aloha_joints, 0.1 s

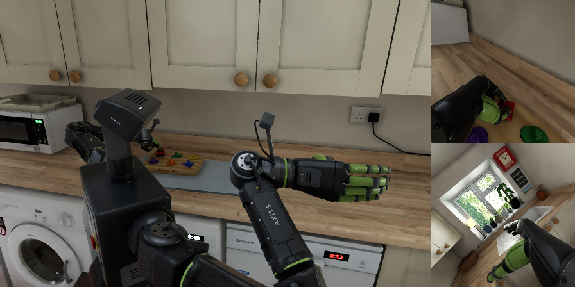R joints 82 70 -31 141 28 -115 134, 402 -376 421, 99 1 -14, 3 -99 14, 96, tips 15 -12 123, 21 106 124, 4 106 125, -13 107 122, -28 104 102. L joints 58 108 -73 102 39 -53 143, 370 717 99, 69 18 -70, 26 -97 0, 6, tips 16 -31 124, 16 -58 125, 6 -46 62, -10 -43 56, -22 -41 51. Torso joints 404. Base. Camera -110 -678 665, 48 80 -35, 86 -52 0
[1.019, 1.892, -1.277, 1.772, 0.675, -0.929, 2.489, 0.06, 0.016, -0.031, 0.124, 0.016, -0.058, 0.125, 0.006, -0.046, 0.062, -0.010, -0.043, 0.056, -0.022, -0.041, 0.051, 1.429, 1.225, -0.535, 2.467, 0.496, -2.007, 2.344, 1.00, 0.015, -0.012, 0.123, 0.021, 0.106, 0.124, 0.004, 0.106, 0.125, -0.013, 0.107, 0.122, -0.028, 0.104, 0.102, 0.404, 0.000, 0.000, 0.000]

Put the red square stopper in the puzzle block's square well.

[1.013, 1.879, -1.313, 1.728, 0.651, -0.859, 2.507, 0.00, 0.017, -0.043, 0.120, 0.017, -0.047, 0.122, 0.006, -0.046, 0.062, -0.010, -0.044, 0.056, -0.021, -0.041, 0.051, 1.428, 1.225, -0.535, 2.467, 0.496, -2.007, 2.344, 1.00, 0.015, -0.012, 0.123, 0.021, 0.106, 0.124, 0.004, 0.106, 0.125, -0.013, 0.107, 0.122, -0.028, 0.104, 0.102, 0.404, 0.000, 0.000, 0.000]
